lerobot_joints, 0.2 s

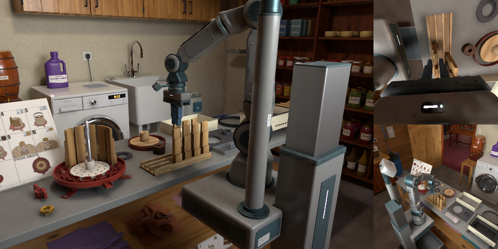R joints -28 -6 -10 130 -1 56 -72, 357 95 946, 0 0 -100, 100 2 0, 16. Torso joints 402. Base. Camera -539 772 1265, 74 -61 -28, -63 -78 1
{"j1.pos": -28.1, "j2.pos": -5.6, "j3.pos": -9.8, "j4.pos": 129.8, "j5.pos": -1.3, "j6.pos": 55.7, "j7.pos": -72.4, "grip.pos": 15, "t1.pos": 402.2, "forward.pos": 0.0, "left.pos": 0.0, "turn_left.pos": 0.0}

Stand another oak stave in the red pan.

{"j1.pos": -28.0, "j2.pos": -5.1, "j3.pos": -9.8, "j4.pos": 130.4, "j5.pos": -1.2, "j6.pos": 54.5, "j7.pos": -72.5, "grip.pos": 28, "t1.pos": 402.2, "forward.pos": 0.0, "left.pos": 0.0, "turn_left.pos": 0.0}
